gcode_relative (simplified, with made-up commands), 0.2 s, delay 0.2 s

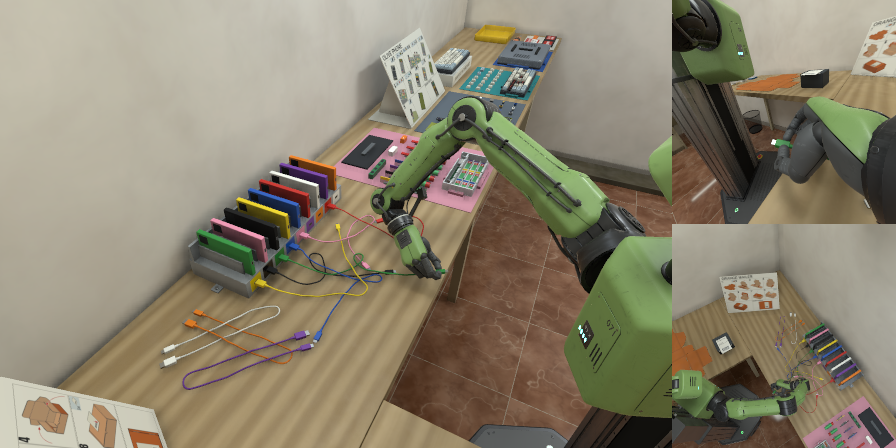R 306 -303 45, -68 24 -69, 15 97 19, 1, tips 18 36 106, 18 59 108, 7 45 63, -10 43 55. Base. Camera 486 433 789, 7 -77 -63, -100 -7 -2

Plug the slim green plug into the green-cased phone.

G91 G1 X-11.5 Y6.2 Z8.2 A4.3 B0.3 C0.2 S0.0
M100 (index) -0.2 1.1 0.3
